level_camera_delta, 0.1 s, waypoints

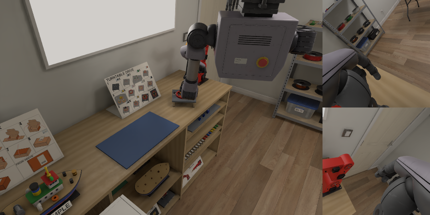R 456 247 1567, 0 100 0, 17 0 99, 96, tips 15 -12 123, 26 105 124, 5 106 125, -16 106 122, -40 102 103. L 272 652 1411, 0 100 1, -93 0 -37, 32, tips 15 -14 124, 23 -78 125, 5 -44 74, -11 -40 66, -27 -38 59. Base. Camera 891, 0 54 84, 100 0 0

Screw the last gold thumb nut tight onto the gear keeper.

R500501500500500500500 L510488491500488500499t500500500i500500500m500500500r500500499l500500499 B500500500
